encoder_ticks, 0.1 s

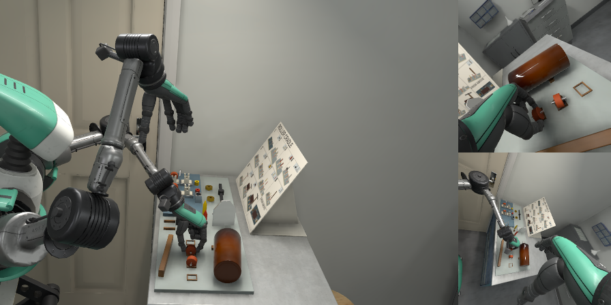R joints 140 44 -60 84 -67 109 -168, 404 -169 1305, 0 -1 -100, 70 71 -1, 96, tips 15 -12 123, 21 106 124, 4 106 125, -13 107 122, -28 104 102. L joints 114 31 -100 109 63 -68 77, 539 -4 893, -1 -5 -100, -99 17 0, 14, tips 15 -26 124, 16 -64 125, 7 -44 70, -10 -40 62, -21 -39 55. Torso joints 169. Base. Camera 260 -1162 1648, 28 89 -35, 96 -26 10
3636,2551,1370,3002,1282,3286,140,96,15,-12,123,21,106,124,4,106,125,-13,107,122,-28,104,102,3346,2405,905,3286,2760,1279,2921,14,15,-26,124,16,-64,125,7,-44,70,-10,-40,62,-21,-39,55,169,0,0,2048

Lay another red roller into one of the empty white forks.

3636,2551,1370,3002,1282,3285,139,96,15,-12,123,21,106,124,4,106,125,-13,107,122,-28,104,102,3346,2405,905,3286,2760,1279,2921,0,16,-38,121,17,-53,122,7,-44,67,-10,-40,59,-21,-39,53,169,0,0,2048
